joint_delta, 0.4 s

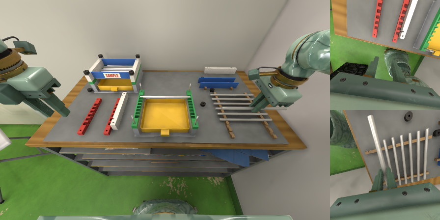R joints 112 71 -92 117 129 -112 -7, 457 -340 143, 7 0 -100, 100 -1 7, 11. L joints 139 71 -105 129 153 -121 100, 374 300 220, 1 0 -100, -1 -100 0, 36. Torso joints 245. Base. Head 0 50. Camera 183 0 455, 64 0 -77, 0 -100 0

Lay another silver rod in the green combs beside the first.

R493377514550391563643497 L500500500500500500499500 B500500500
